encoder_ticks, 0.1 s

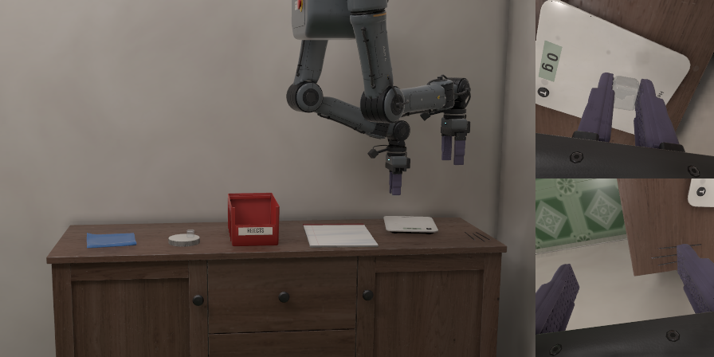R joints 8 -6 -38 90 1 -99 38, 391 33 1075, 0 0 -100, 0 100 0, 94. L joints -18 -5 14 94 2 -76 -17, 296 314 927, 0 0 -100, 0 100 0, 23. Torso joints 743. Base. Camera -409 -2116 1380, 11 98 -16, 99 -11 0
2133,1982,1611,3069,2054,919,2483,94,1847,1990,2207,3121,2074,1183,1853,23,743,0,0,2048

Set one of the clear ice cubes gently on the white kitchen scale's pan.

2133,1981,1612,3069,2054,919,2483,94,1914,2006,2203,2980,2074,1255,1857,20,743,0,0,2048
